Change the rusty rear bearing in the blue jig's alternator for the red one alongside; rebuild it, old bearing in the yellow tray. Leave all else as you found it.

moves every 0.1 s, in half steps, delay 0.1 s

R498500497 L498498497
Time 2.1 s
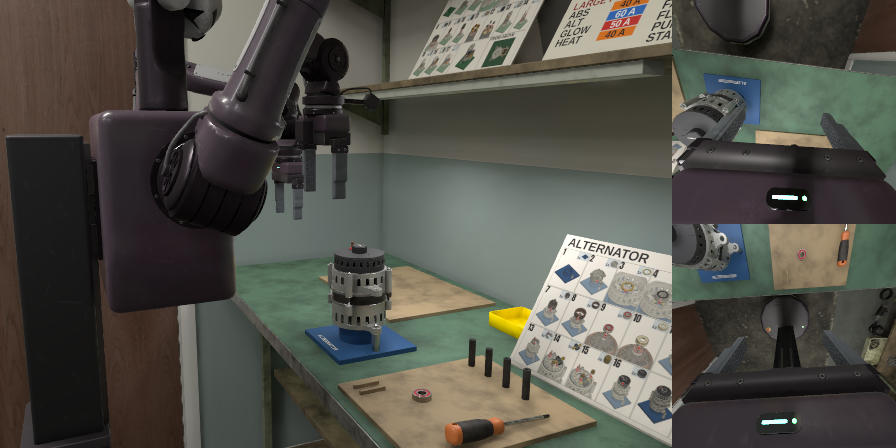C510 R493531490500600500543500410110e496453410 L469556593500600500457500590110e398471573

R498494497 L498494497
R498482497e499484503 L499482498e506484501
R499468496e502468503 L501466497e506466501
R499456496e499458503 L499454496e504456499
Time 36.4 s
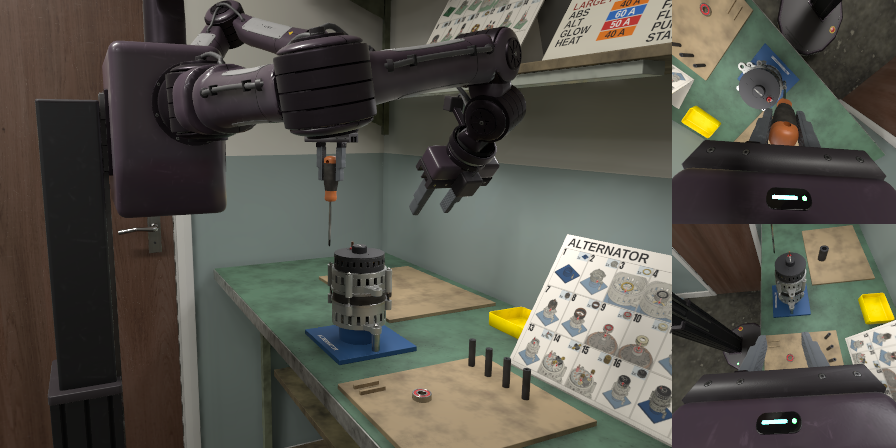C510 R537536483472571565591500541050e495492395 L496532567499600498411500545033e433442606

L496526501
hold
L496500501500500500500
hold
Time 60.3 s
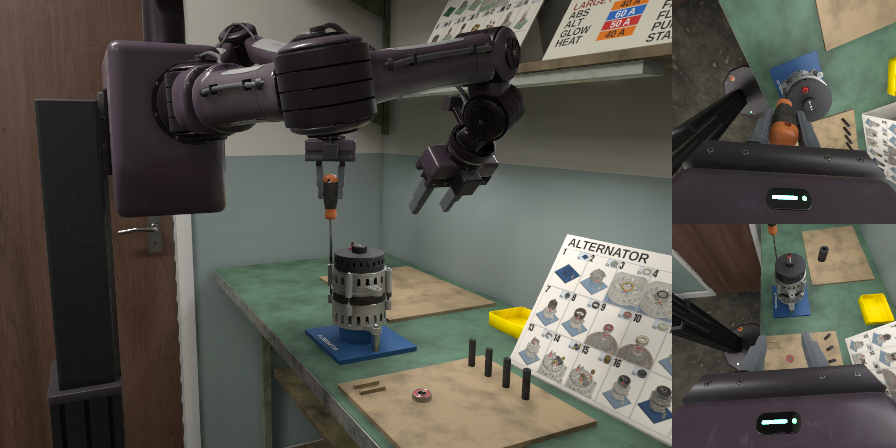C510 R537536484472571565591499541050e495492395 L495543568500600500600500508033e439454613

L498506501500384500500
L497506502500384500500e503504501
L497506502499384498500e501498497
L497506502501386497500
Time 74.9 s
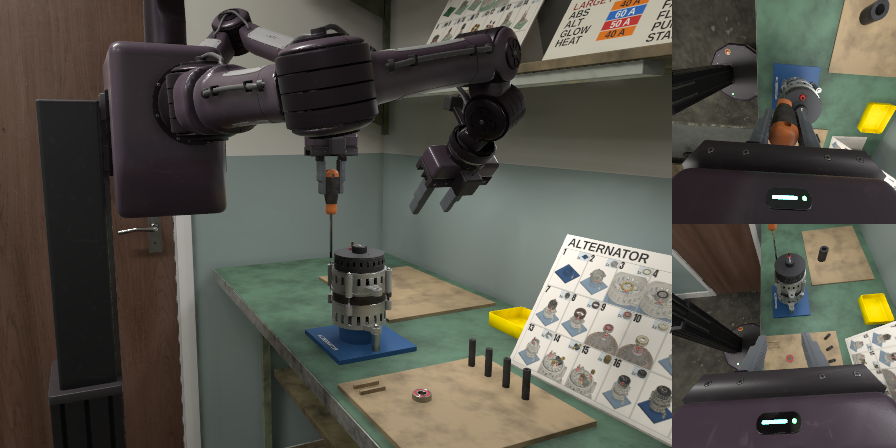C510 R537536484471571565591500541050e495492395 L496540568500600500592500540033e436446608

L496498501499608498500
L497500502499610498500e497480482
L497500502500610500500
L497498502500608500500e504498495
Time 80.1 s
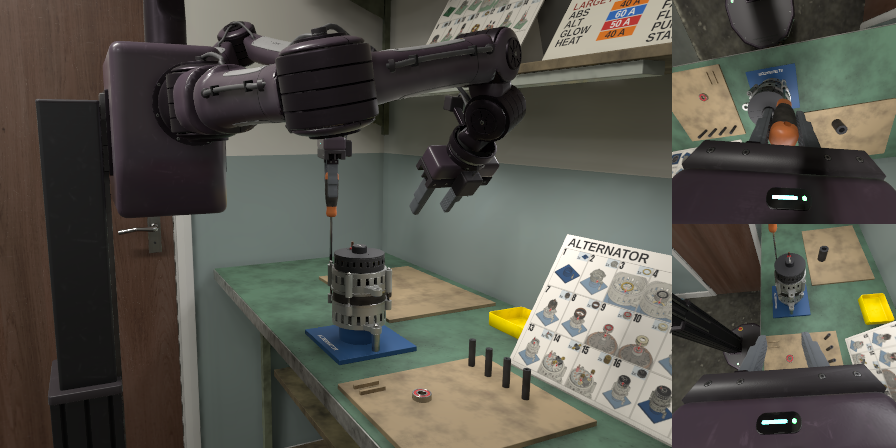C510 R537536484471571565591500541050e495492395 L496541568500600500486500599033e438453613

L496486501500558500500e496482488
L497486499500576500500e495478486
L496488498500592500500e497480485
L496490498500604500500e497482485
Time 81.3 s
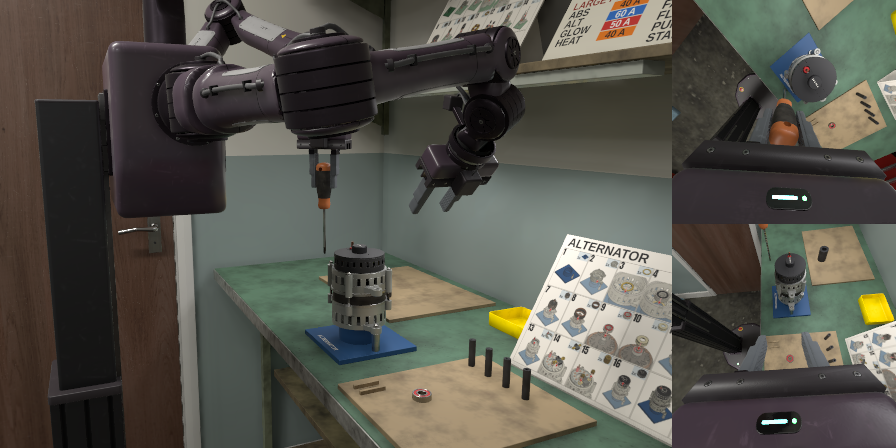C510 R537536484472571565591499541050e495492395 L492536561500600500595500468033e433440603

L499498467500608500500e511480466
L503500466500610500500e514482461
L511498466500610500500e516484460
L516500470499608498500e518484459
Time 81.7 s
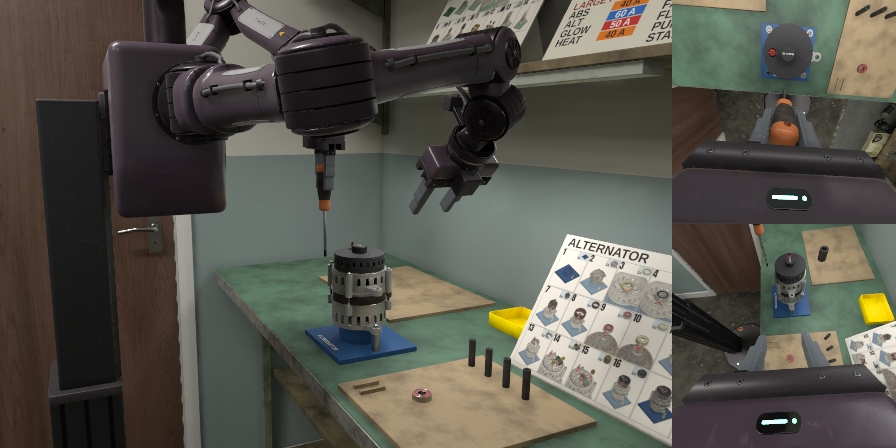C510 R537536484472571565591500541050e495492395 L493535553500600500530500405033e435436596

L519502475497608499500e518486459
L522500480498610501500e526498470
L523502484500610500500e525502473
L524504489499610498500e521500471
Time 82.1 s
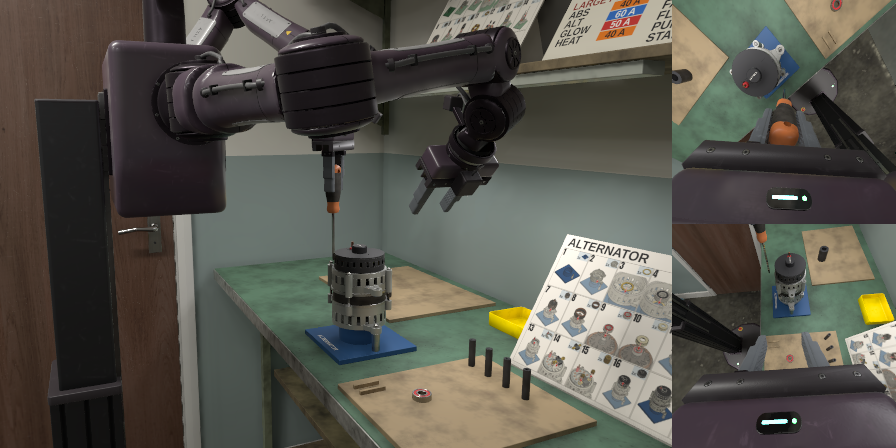C510 R537536484472571565591500541050e495492395 L498536547499600500450500414033e438433588

L522504492499608498500e520502476
L520504494499610498500e517500476
L515504497500610500500e517504483
L512504499500610500500e517506486
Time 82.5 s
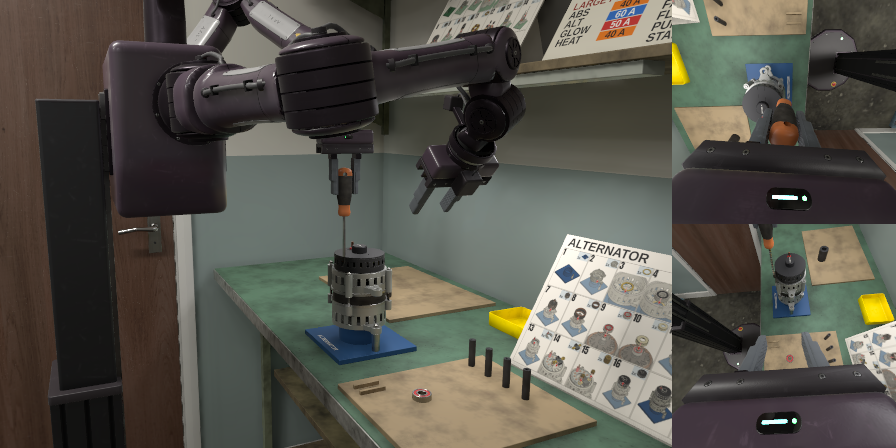C510 R537536484471571565591500541050e495492395 L503537545500600500402500479033e442433583

L507506500500610500500e513504491
L504506502499602498500
L499502503500562500500
L497498502500522500500
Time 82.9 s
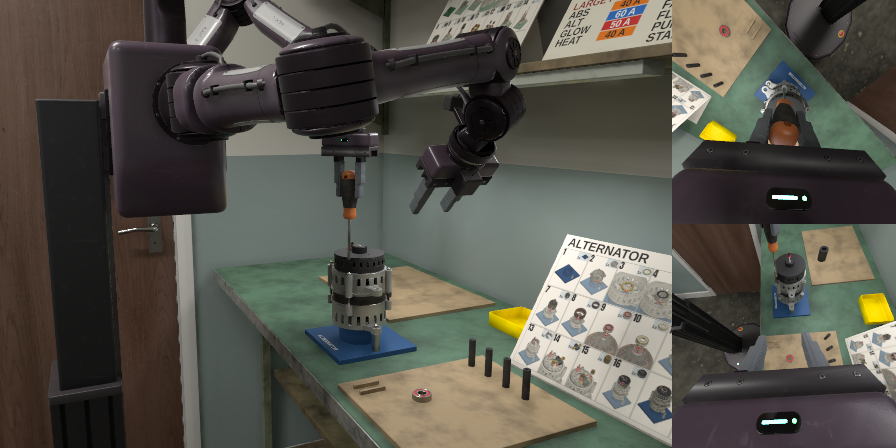C510 R537536484472571565591500541050e495492395 L506539545500600500415500553033e443433581

L496498501
hold
hold
hold
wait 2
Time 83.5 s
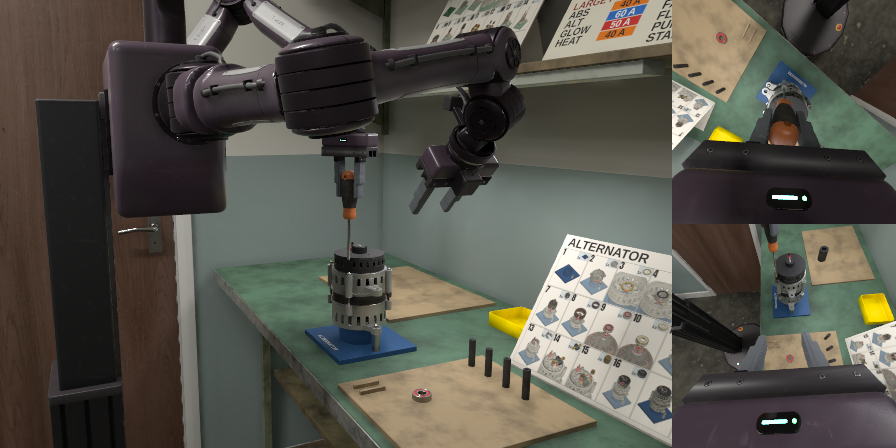C510 R537536484472571565591500541050e495492395 L505539545500600500417500556033e443432580

hold
L498506501500528500500
L498514501500556500500
L497514502502564499500
L497510502502560499500
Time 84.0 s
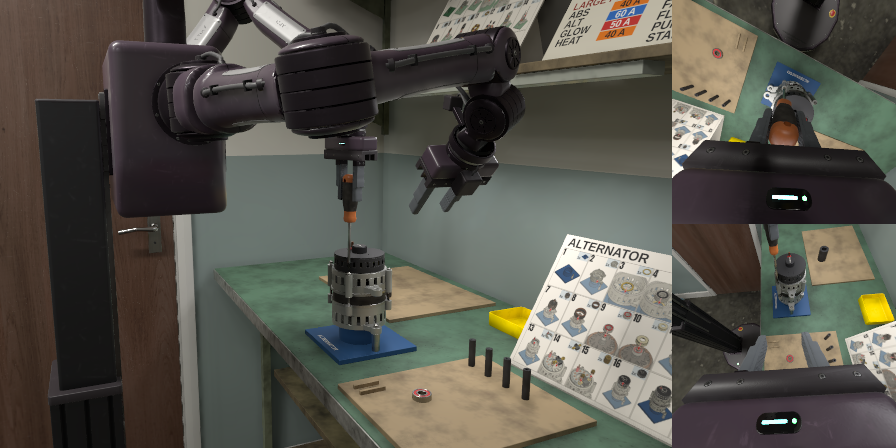C510 R537536484472571565591500541050e495492395 L506541545500600500431500572033e444432578

L496510501500536500500
L496510501500506500500
L497508502500454500500
L497506502499410498500
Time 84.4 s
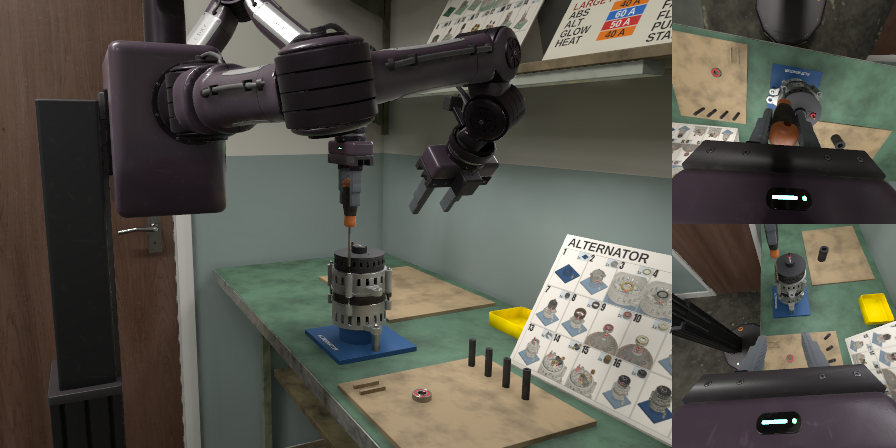C510 R537536484472571565591499541050e495492395 L506543545500600501448499586033e444432576

L497504502497390499500
L497504502497386499500
L497506502497386499500
L496506501499386498500e517526527
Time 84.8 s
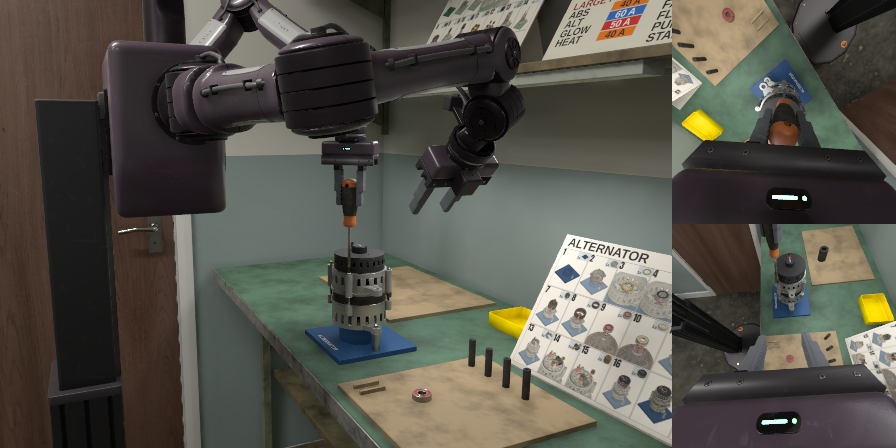C510 R537536484472571565591500541050e495492395 L506543545500600501402500522033e447436582

L496506501499386498500
L496506501499394498500
L497506502497434499500
L497506502497474499500
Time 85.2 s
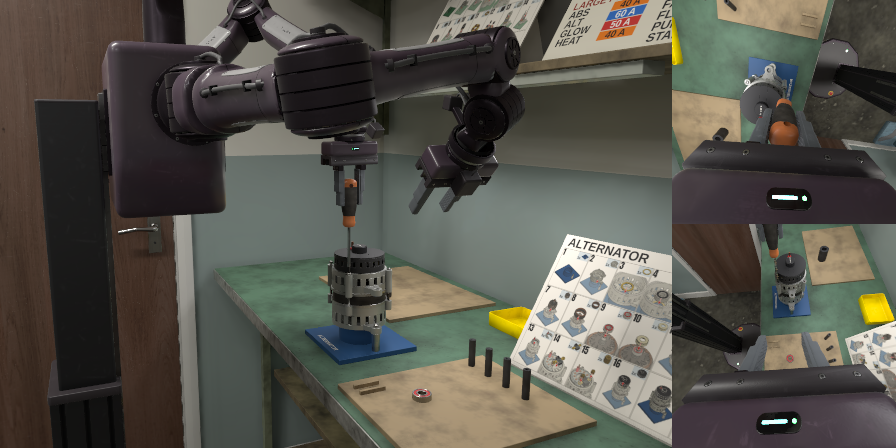C510 R537536484472571565591499541050e495492395 L505543545500600501412501452033e450440588

hold
hold
L497506499500452500500
L497506499499402498500e516522516
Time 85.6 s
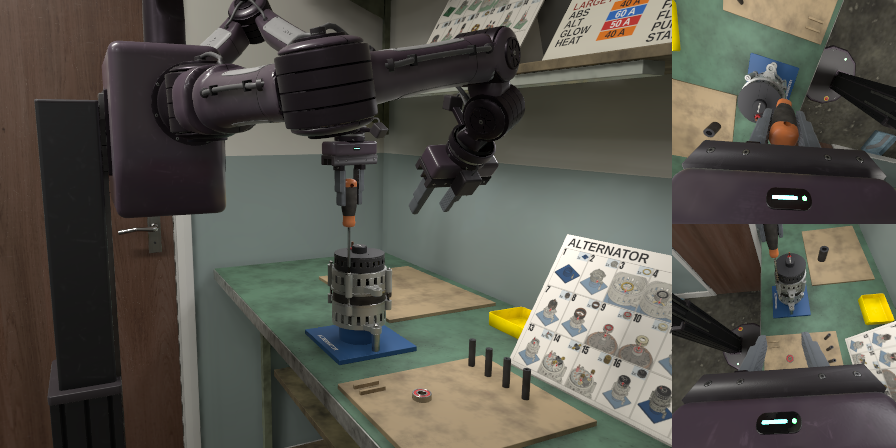C510 R537536484472571565591499541050e495492395 L505543545500600500419500442033e450441589

L496506501497384499500
L496506501497382499500
L496506501499382498500
L497506499499382498500e513528518
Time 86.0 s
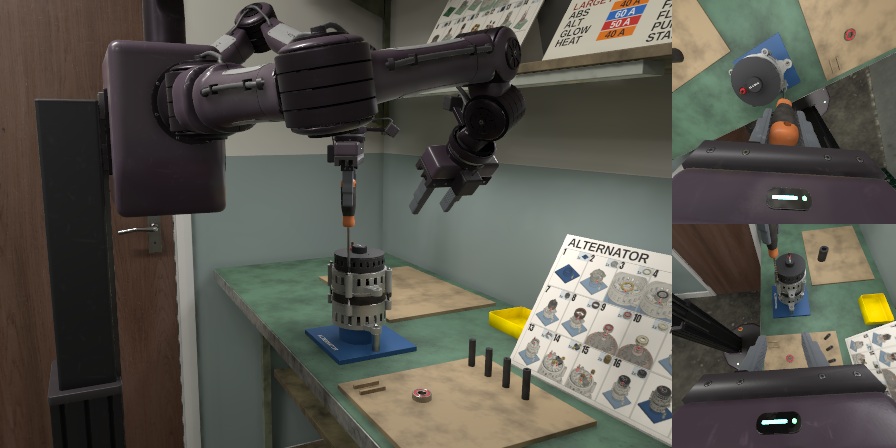C510 R537536484472571565591499541050e495492395 L505543545500600501485501401033e453446593

L497506499499382498500
L497506499499382498500
L498506501499382498500e510526515
L498506501497382499500e503508505
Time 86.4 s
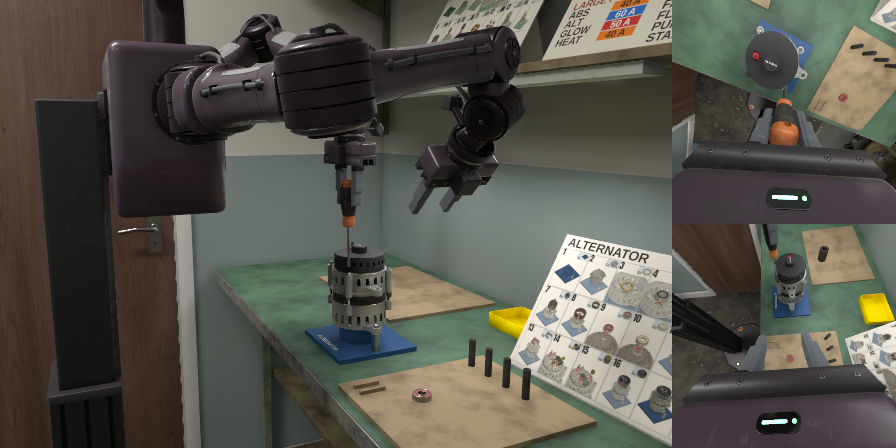C510 R537536484472571565591499541050e495492395 L505543545500600501574501433033e455452596

L498506501499382498500
L496506501499382498500e501504502
L496506501499382498500e501504502
L497506499499382498500e502500499
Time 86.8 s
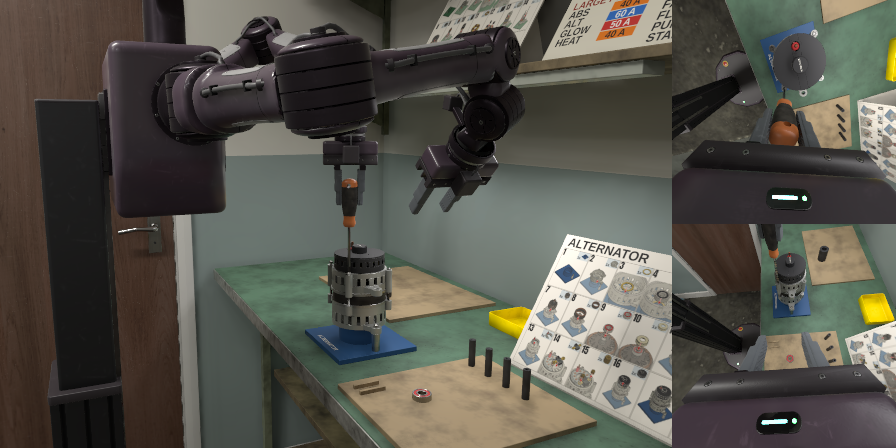C510 R537536484471571565591500541050e495492395 L505543545500600500599500515033e455453597

L498506501499382498500e504506499
L498506501499382498500e503506501
L497506502499382498500e504506502
L496506501499390498500
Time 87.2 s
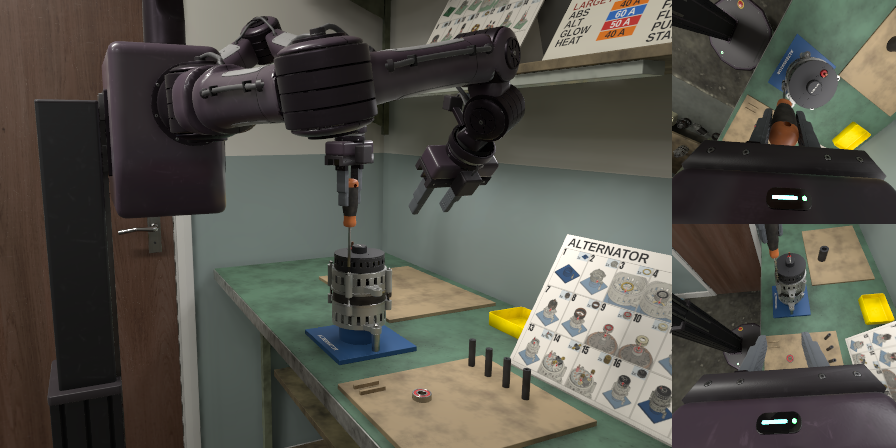C510 R537536484472571565591500541050e495492395 L505543545500600500551500586033e455453597

L496506501499432498500
L497506502498476501500
hold
L496506501
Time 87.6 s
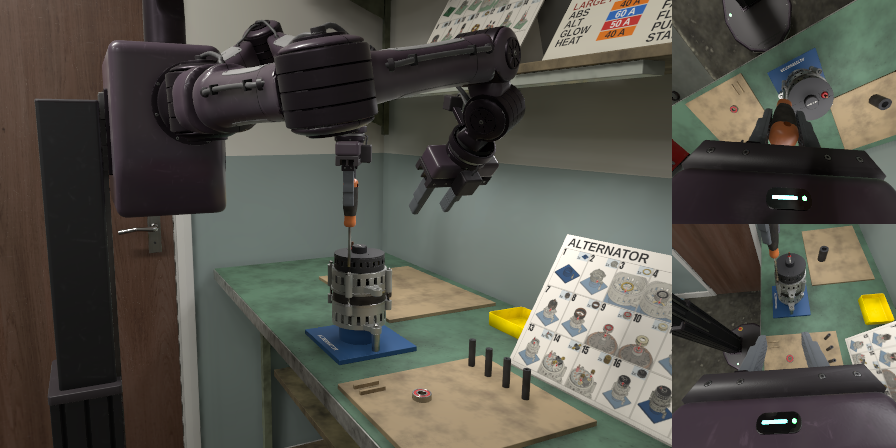C510 R537536484472571565591500541050e495492395 L506543545500600500512500599033e456454598

L496504501
L496496501499504498500
L495488503499512498500
L495482503500526500500e493484493
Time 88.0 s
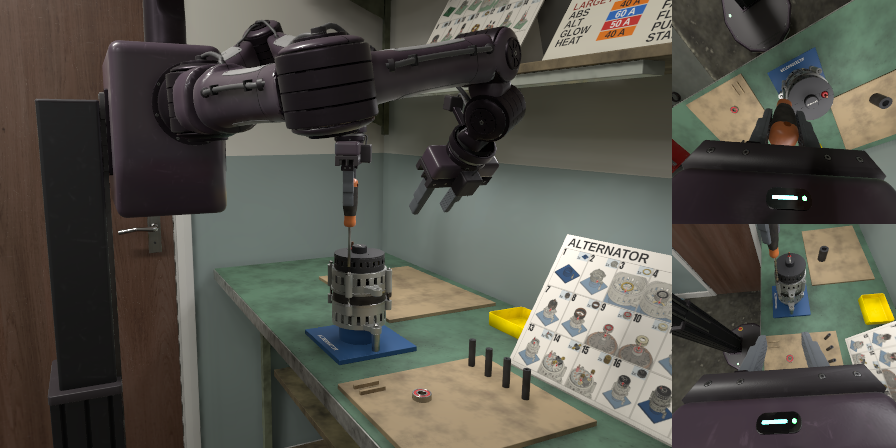C510 R537536484471571565591500541050e495492395 L505543545500600500513500599033e456454598

L496486501500540500500e493482490
L496492501500568500500e494482487
L496496501500594500500e494482485
L497498502500606500500
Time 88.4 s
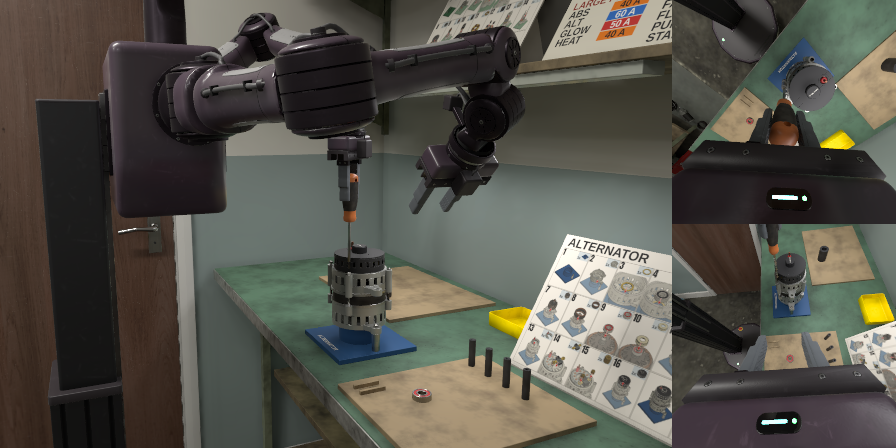C510 R537536484472571565591500541050e495492395 L505540545500600500554500584033e454451597

L497500502500608500500e493478483
L497500502500608500500
L496498501500608500500
L496498501500610500500e492478478
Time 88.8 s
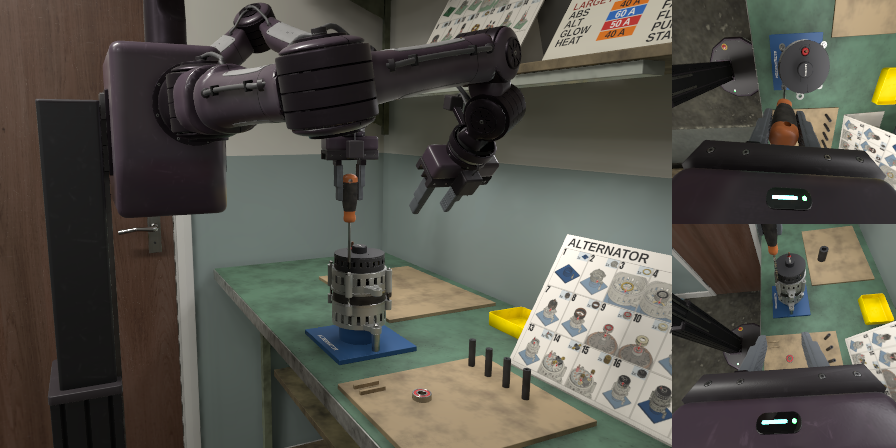C510 R537536484472571565591500541050e495492395 L505540545500600500596500528033e451446594

L496498501500610500500
L497498502500608500500
L497498502499608498500e490478475
L498498501499608498500
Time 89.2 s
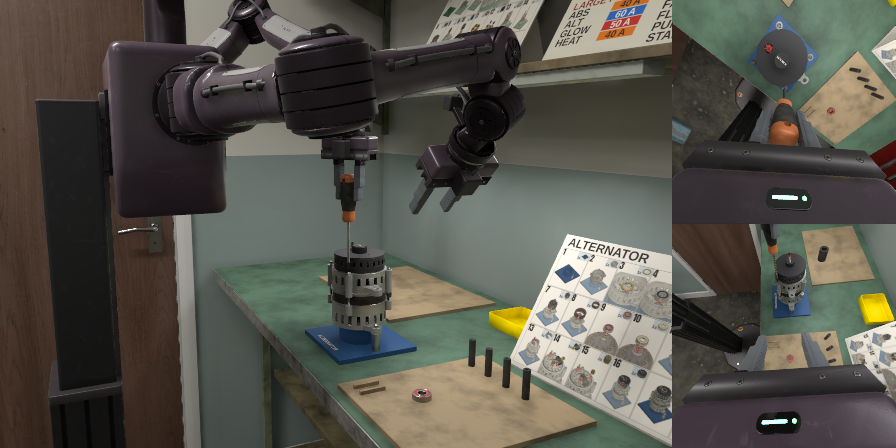C510 R537536484471571565591500541050e495492395 L505540545500600500580500440033e449441590

L497498502500608500500
L496498501500610500500e492480471
L496498501500608500500
L497498502500608500500
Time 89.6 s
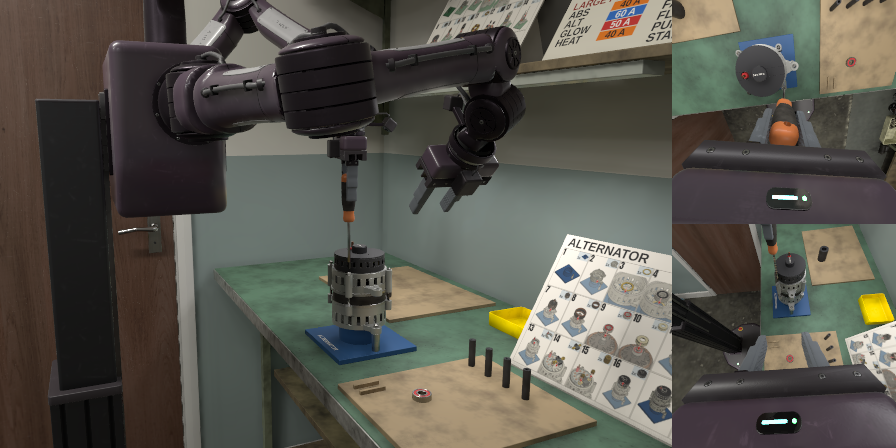C510 R537536484471571565591500541050e495492395 L505540545500600500509500400033e446436585

L497498502499608498500e497494485
L497500502499610498500e502500496
L498498501500608500500e506504498
L498498501500608500500e508504497
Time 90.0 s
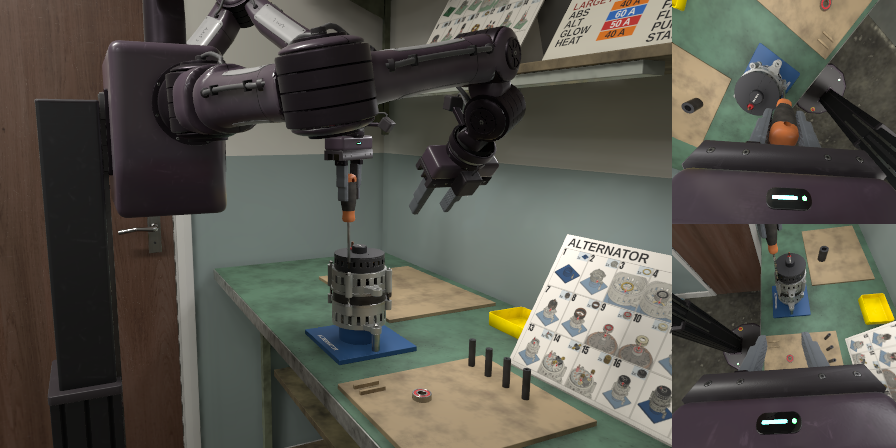C510 R537536484472571565591500541050e495492395 L505540546500600500433500426033e444434582

L497498499500608500500e506504498
L496498501500610500500e503500493
L496498501500602500500e506504498
L496498501500564500500
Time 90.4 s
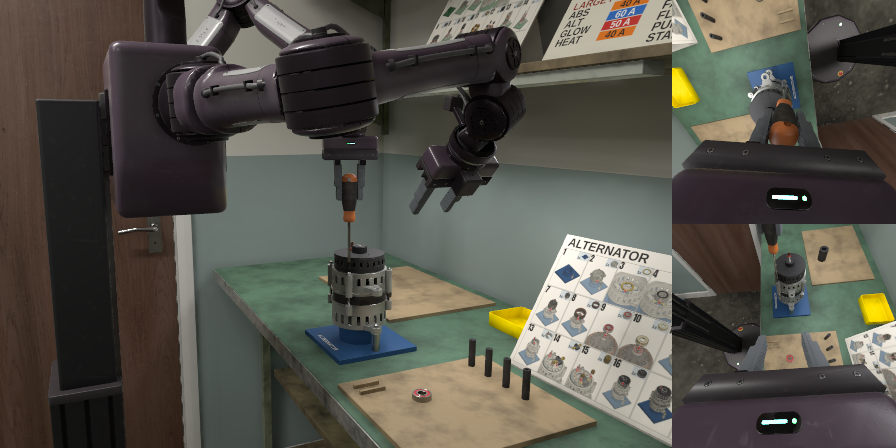C510 R537536484471571565591500541050e495492395 L505540545500600500400500498033e444434581

hold
hold
L497498502500500500500
hold
L497500502
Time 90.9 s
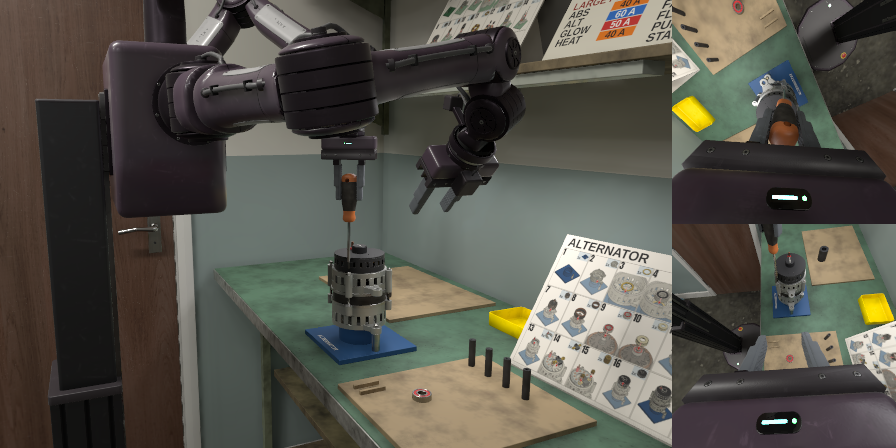C510 R537536484472571565591500541050e495492395 L505540545500600500401500517033e444434581

L498504501
L498510501
L497514502
L497512502500492500500
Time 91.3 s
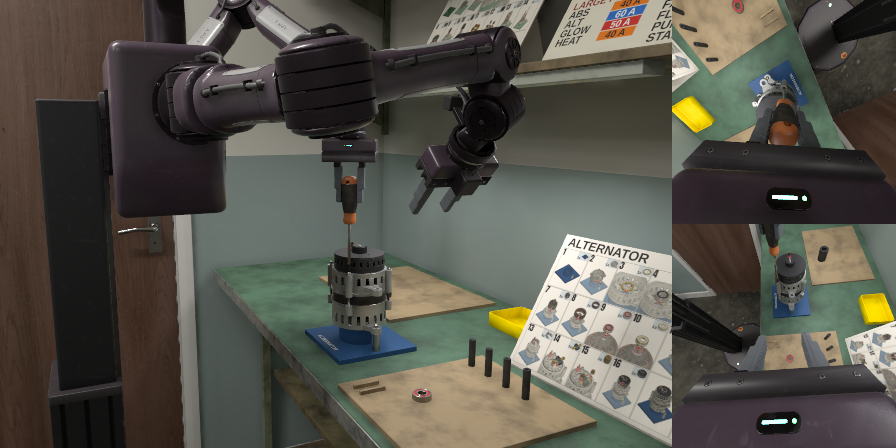C510 R537536484472571565591500541050e495492395 L506542545500600500401500517033e445434581

L496508501500452500500
L496506501500410500500
L495506503499390498500
L495506503499386498500
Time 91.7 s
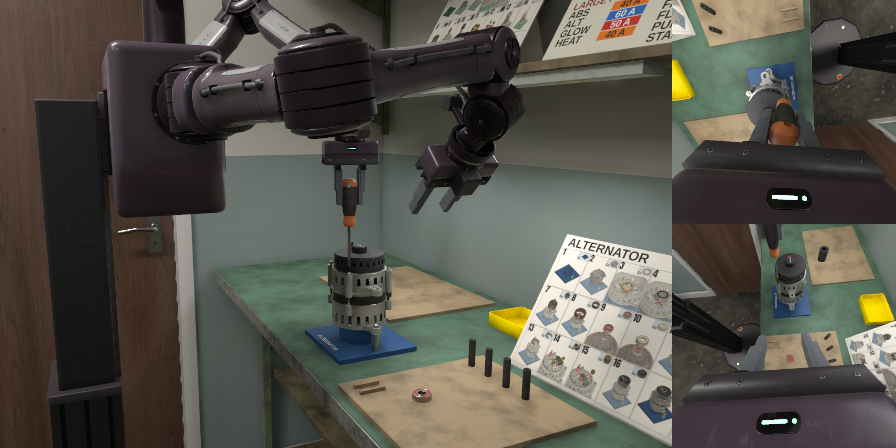C510 R537536484472571565591499541050e495492395 L506543545500600501404500472033e448437584

L497506502499384498500
L497506502499384498500
L497506502499384498500e516528520
L498506501499384498500
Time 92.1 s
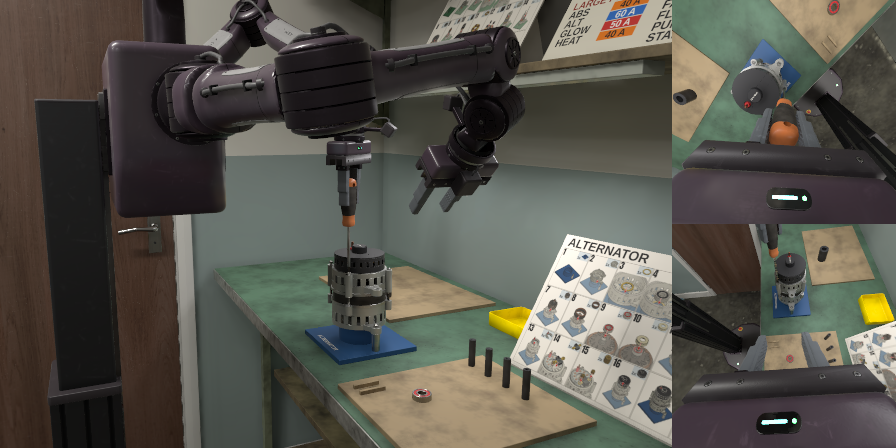C510 R537536484472571565591499541050e495492395 L505543546500600500450500414033e450443591

L498506501499386498500
L498506501499386498500e516528516
L498506501499384498500
L497506502499384498500
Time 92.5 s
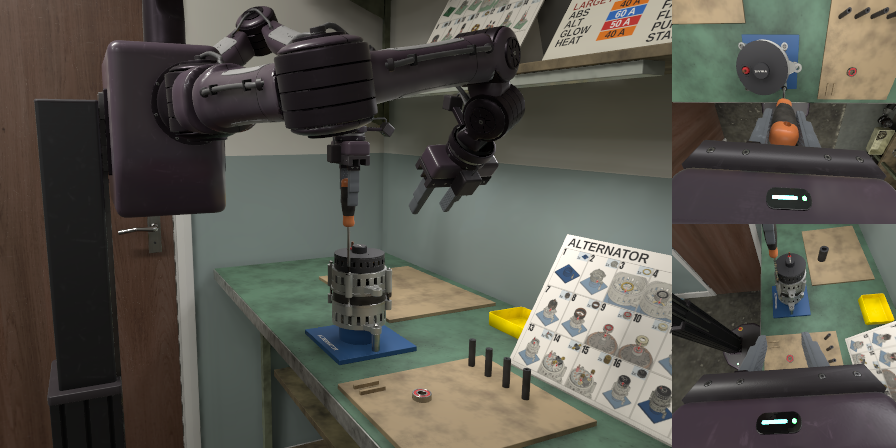C510 R537536484472571565591499541050e495492395 L505543545499600500533500406033e453448594

L497506502499386498500e512528514
L498506501500384500500e509518506
L498506501502384499500e507508500
L497506502502384499500e507510503
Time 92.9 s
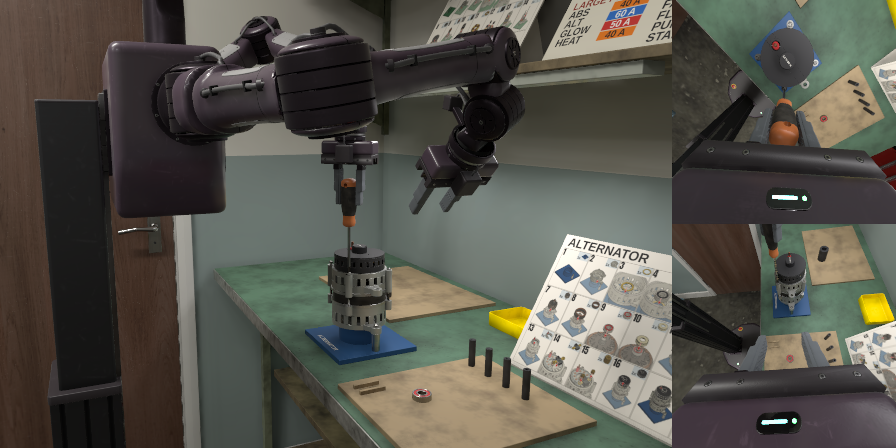C510 R537536484472571565591500541050e495492395 L505543545499600500597501475033e455452597

L497506502502384499500e503502498
L497506502502386499500e504504499
L497506502502384499500e502498496
L497506502500384500500e504504499
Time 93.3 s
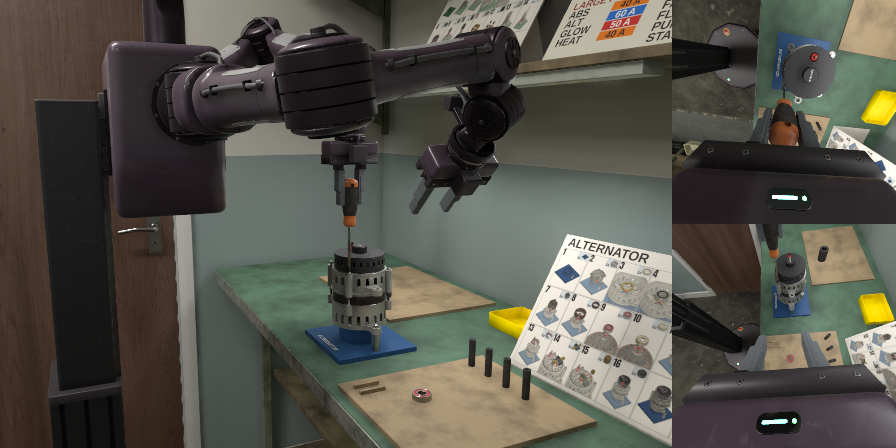C510 R537536484472571565591499541050e495492395 L505543545500600500582500557033e455453597

L495506503500386500500e502502499
L495506503500394500500e503502498
L495506503500432500500
hold
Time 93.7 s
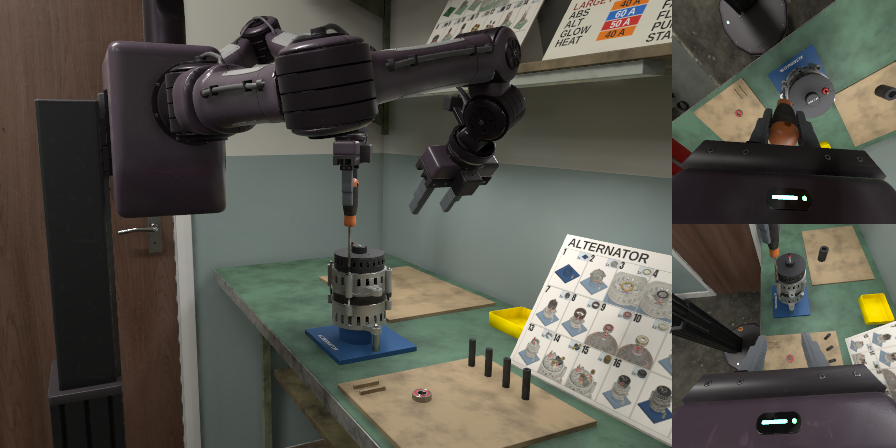C510 R537536484472571565591500541050e495492395 L506543545500600500517500599033e455452597

L496506501500496500500
hold
hold
L497496502500506500500
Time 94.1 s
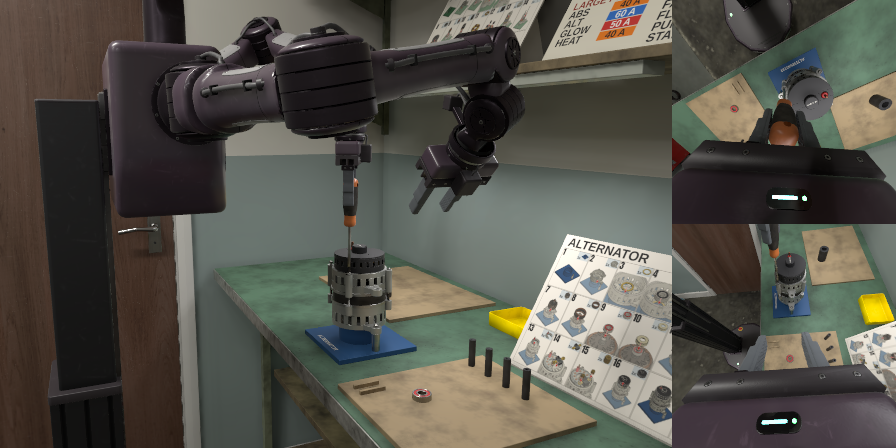C510 R537536484472571565591499541050e495492395 L506543545500600500512500599033e455453597

L495488503500512500500
L495484503500524500500
L496486501500540500500
L494492499500568500500e495482486
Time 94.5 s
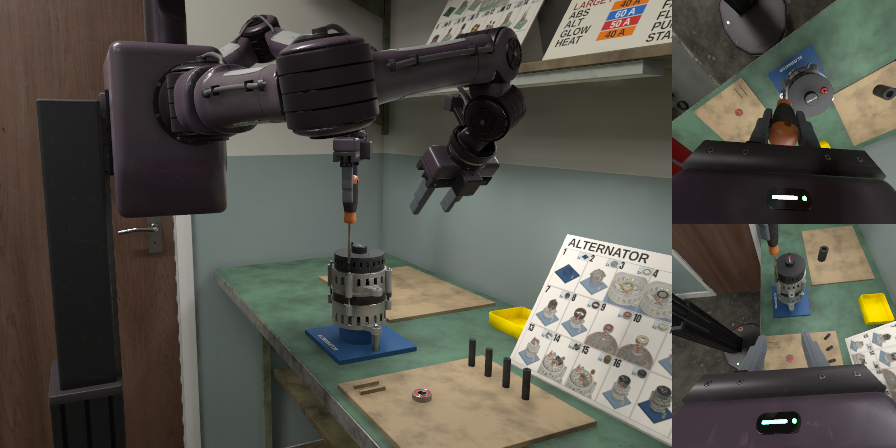C510 R537536484471571565591500541050e495492395 L506541546500600500526500596033e454452597

L496496501500594500500e492476481
L497498502500606500500
L497498502500610500500
L497498502500608500500e492478481
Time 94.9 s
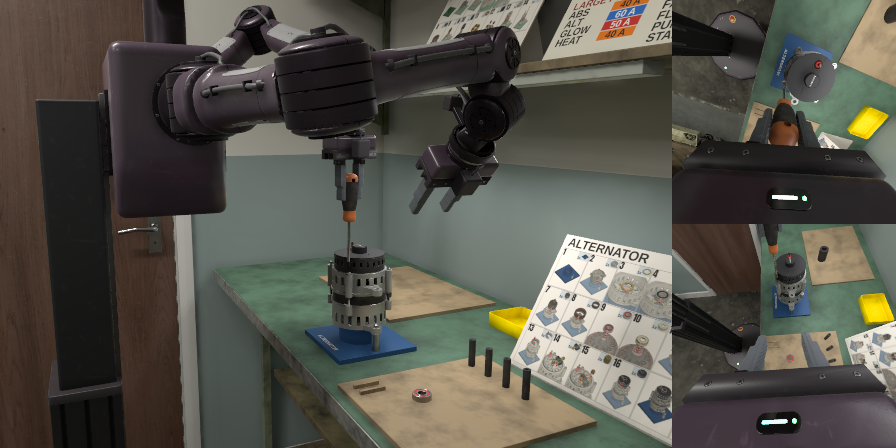C510 R537536484472571565591500541050e495492395 L505540545500600500577500564033e452447595

L496498501499608498500
L496498501499610498500e491476477
L496498501500610500500
L497498502502608499500
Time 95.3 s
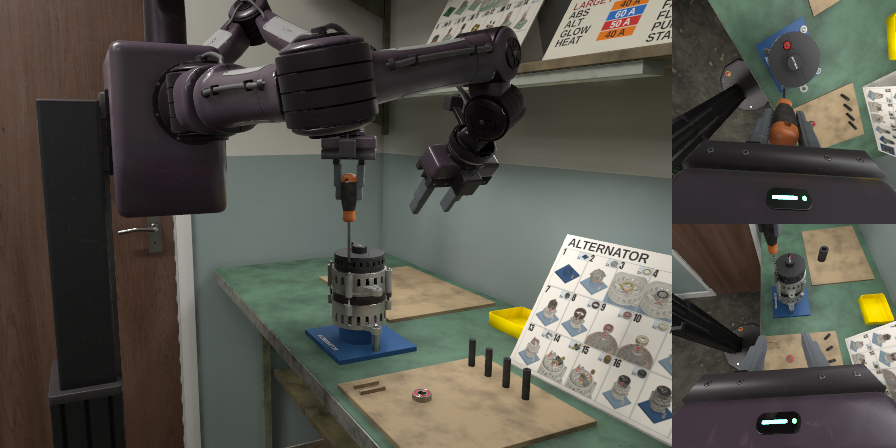C510 R537536484471571565591500541050e495492395 L505540545500600500599500487033e449442591

L498500501499608498500e491480472
L498498501500608500500
L497498502500608500500
L496498501500608500500
